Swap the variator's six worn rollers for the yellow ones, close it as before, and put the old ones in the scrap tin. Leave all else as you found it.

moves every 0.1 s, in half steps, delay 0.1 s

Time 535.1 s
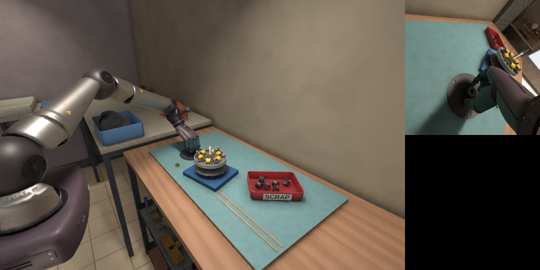C524 R485623469500600500580500439020t515523624i515571626m506544574r490540566l479540559e417532417

Rt501500500i500498500
Rt501508498i501490497m500500499r500500499l500500499
Rt502517496i503482495m500500497r500500497l500500497
Rt502523493i504477492
R499490497i503478493m500500497r500500497
R499476497i503478493m500500497r500500497l501501498
R502454494m500500497l501501498
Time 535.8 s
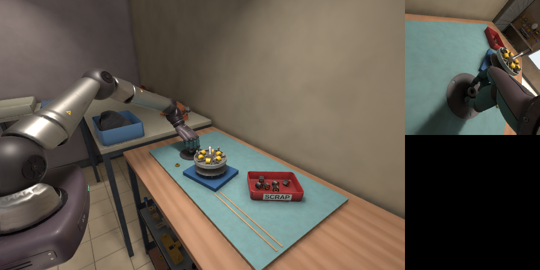C524 R485623469500600500580500439016t515525624i516568625m506544571r490540563l479540557e417532417

R504428486m500500497r500500497l501501498
R510408473m500500497r500500497l500500498
R519400457
R526400443m500500497r500501497l500500498
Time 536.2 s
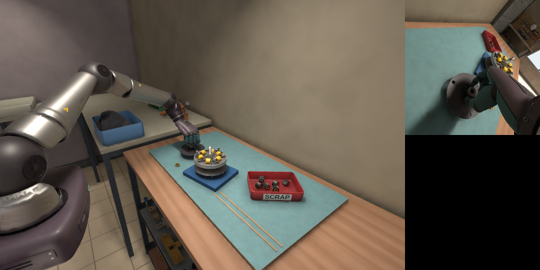C524 R485614467500600500580500439015t515526624i517568625m506544567r490540560l479541554e416526415

R531404432
R533410424
R538416417m500501498r499501499l500501499
R541424412
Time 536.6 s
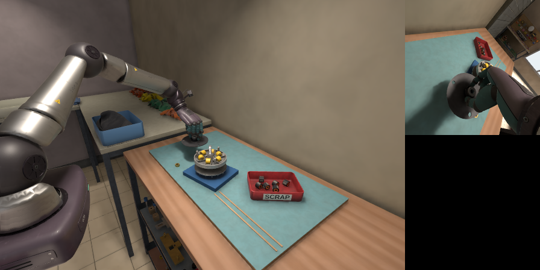C524 R490599458500600500580500440015t515526624i517568625m506544564r490541557l479541552e415512408

R541432408
R544438404r500502499
R546446401
R544464400
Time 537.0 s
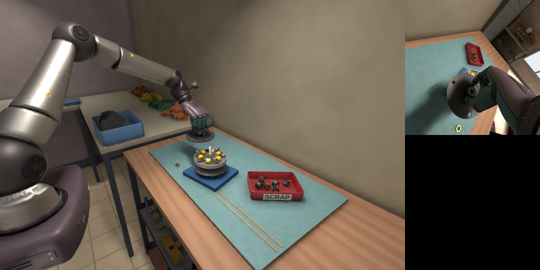C524 R497587443500600500580500440016t515526624i517568625m506545563r490542556l478542551e415500400

R544484404
R534508422
R521524449
R510528473t503522494
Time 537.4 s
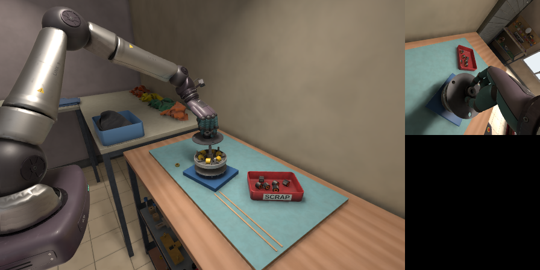C524 R504584428500600500580500440016t515526624i517568625m506545563r490543556l478542551e416494394

hold
hold
hold
hold
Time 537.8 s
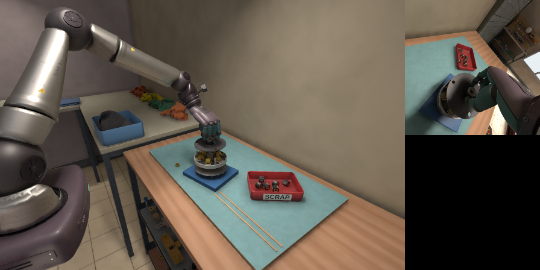C524 R506588425500600500580500440016t515526624i517568625m506545563r490543556l478542551e417494395

R499498497
R499502497500502500500
R499506497
R499508497500504500500
R498508496500504500500
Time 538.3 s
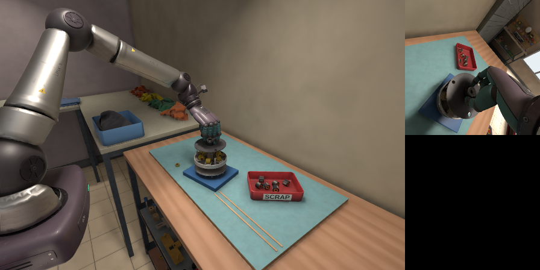C524 R506589425500600500579500439016t515526624i517568625m506545563r490543556l478542551e417495395

R498510496500506500500
R498510496
R499510497t504522493
R499510497
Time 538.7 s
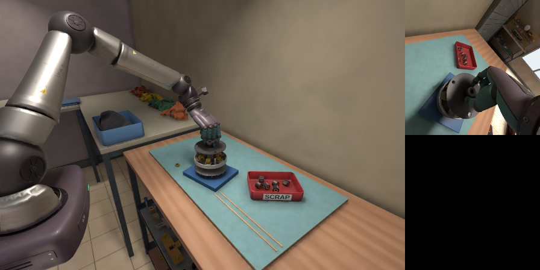C524 R505591425500600500578500437016t515526624i517568625m506545563r490543556l478542551e418496396

R499510497
R499510497
R499510497
R499510497
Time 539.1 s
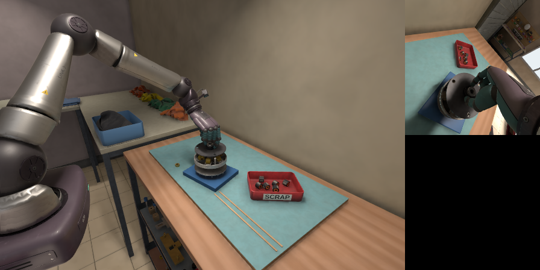C524 R506593425500600500577500437016t517526624i517568625m506545563r490543556l478542551e418498397

R499510497
R499510497
R499510497
R499510497
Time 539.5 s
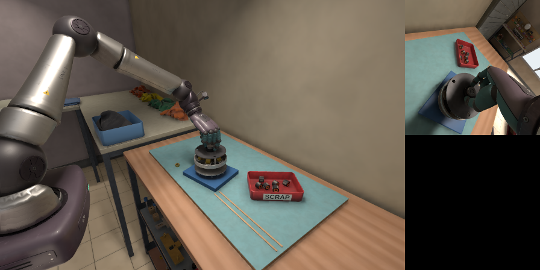C524 R506596425500600500577500437016t517526624i517568625m506545563r490543556l478542551e418499398

R499510497
R499510497
hold
R499502497
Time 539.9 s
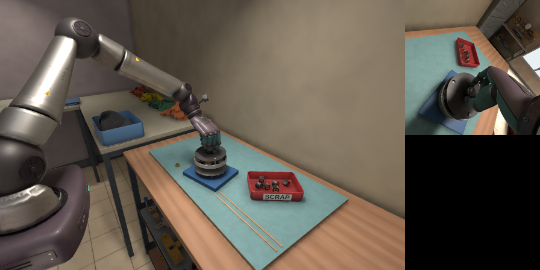C524 R505598425500600500577500437016t516526624i517568625m506545563r490543556l478542551e419500399

hold
hold
Rt501511497i500488497
Rt499500500i500499500
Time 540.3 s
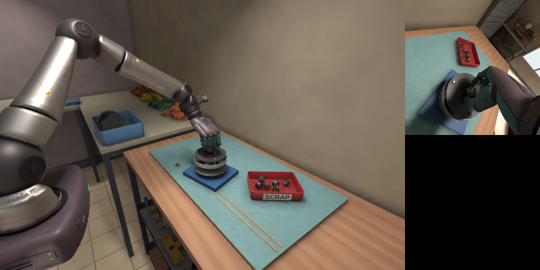C524 R506599425500600500577500437016t516526624i517568625m506545563r490543556l478542551e419500399

Rt500498500i500502500
Rt501496500i501504500
Rt500494500i500506500m500499503r500499502l500499502
R498498499m500500506r500496503l500498504
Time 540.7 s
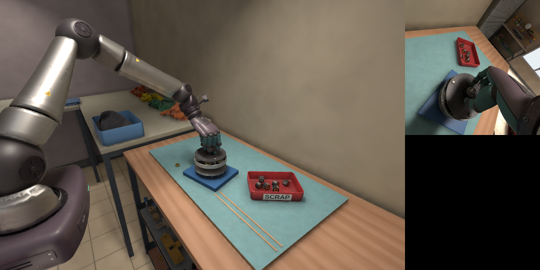C524 R506599425500600500577500437021t516522624i517571625m506545563r490543556l478542551e419500399

Rt499497500i499503500m500500506r500499505l500499503
R498496499i499501500m500500506r500499503l501499505
R498480499i499500500m500499505r500501505
R499458497m500499505l501499504
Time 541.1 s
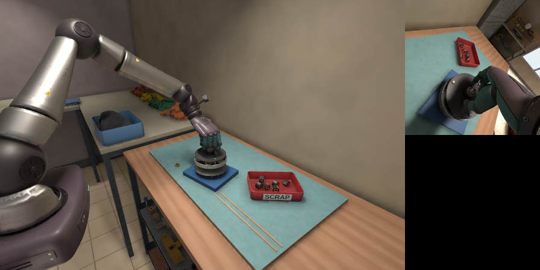C524 R505598425500600500577500436027t515518624i516575626m506544570r490541561l478540556e419500399

R497434498l500500502
R491424499500498500500t500501500i500499500r500499503l500500502
R468444512500494500500t500507499i500493499m500500499r500499501l501500500
R443474525500490500500t500504500i500496500m500501500r500499502l500500501
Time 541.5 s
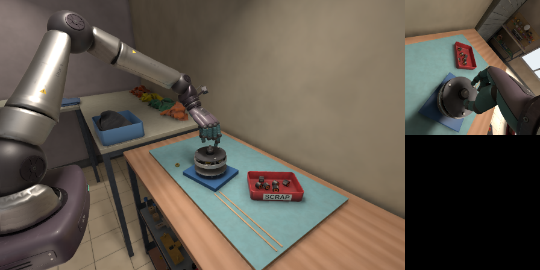C524 R505589425500600500578500437026t515518624i515575626m506543574r490541565l479539559e417496396

R418512537500484500500t500506499i500494499r499500500l500500499
R405538546500482500500t500502500i500499500m500500501r500500501l500500501
R400560547500480500500t500505499i500494499m500499500r500500499l500500499
R400572547500478500500t499500501i499500501r500500501l501500500
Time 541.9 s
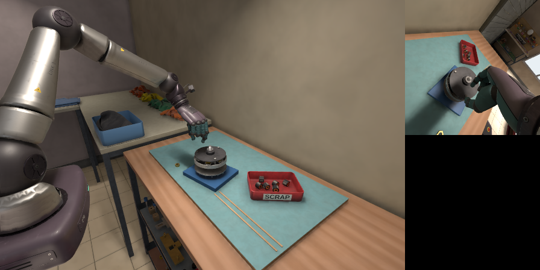C524 R492590432500600500583500444017t516524624i515569625m506544574r490540566l479539560e411494394

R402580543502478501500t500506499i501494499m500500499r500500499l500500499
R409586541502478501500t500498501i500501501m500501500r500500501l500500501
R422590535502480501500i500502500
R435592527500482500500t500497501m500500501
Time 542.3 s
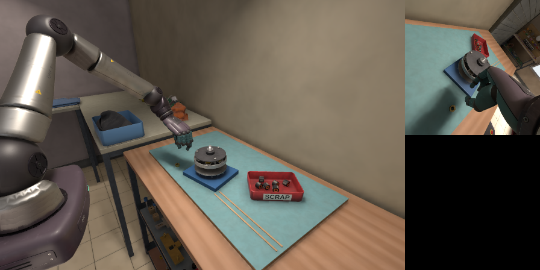C524 R477604439500600500589500455013t515527624i516566625m507543573r490540566l478539559e402497398

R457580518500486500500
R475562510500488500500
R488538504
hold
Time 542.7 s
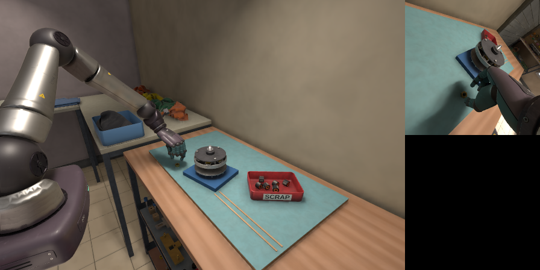C524 R470617443500600500592500462017t515524625i515569625m507543574r490540566l478539560e398504403

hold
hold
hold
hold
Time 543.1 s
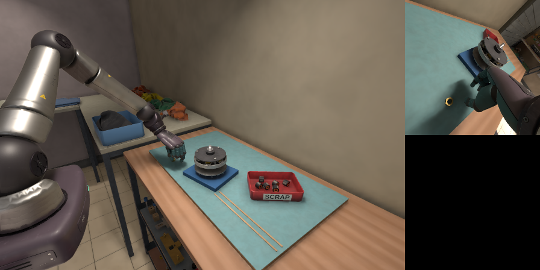C524 R469618443500600500593500463017t515524625i515569625m507543574r490540566l478539560e398506404

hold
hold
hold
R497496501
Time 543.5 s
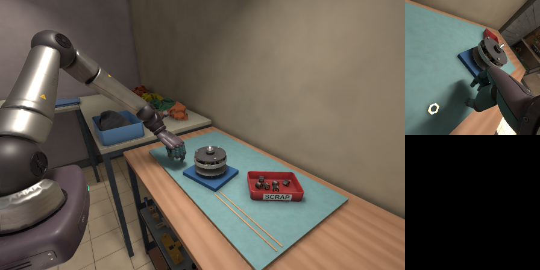C524 R469618443500600500593500463017t515524625i515569625m507543574r490540566l478539560e398506404

R491490511
R481484528
R469486551
R461492567
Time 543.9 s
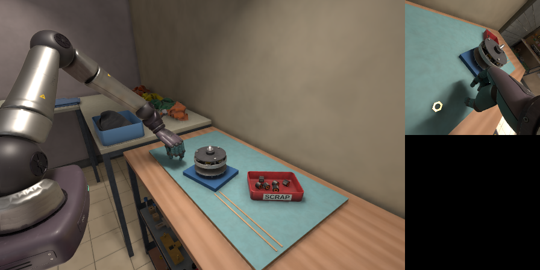C524 R468617446500600500593500463017t515524625i515569625m507543574r490540566l478539560e397505404

R460504565
R469510551
R481512528
R491506513
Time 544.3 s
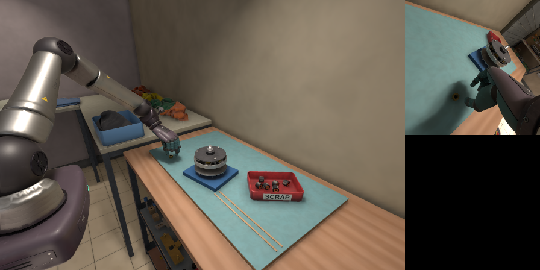C524 R462617456500600500593500463017t515524625i515569625m507543574r490540566l478539560e396510406

R496502502
hold
hold
R496494509500516500500
R492492519500530500500
